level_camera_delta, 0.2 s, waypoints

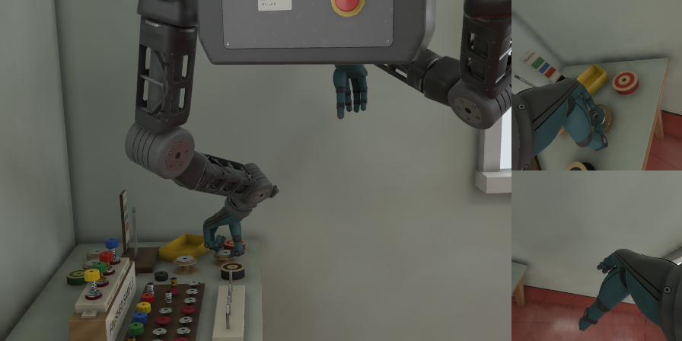R 201 224 1631, 0 100 0, 33 0 94, 96, tips 15 -12 123, 21 106 124, 4 106 125, -13 107 122. L -92 573 1654, 0 100 0, 79 0 -62, 21, tips 17 -21 106, 17 -70 108, 6 -44 73, -10 -40 65. Base. Camera 591, -1 21 98, 100 3 0

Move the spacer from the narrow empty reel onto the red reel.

L500500500500500500484t500496499i500504499m500500497r500500498 B500500500
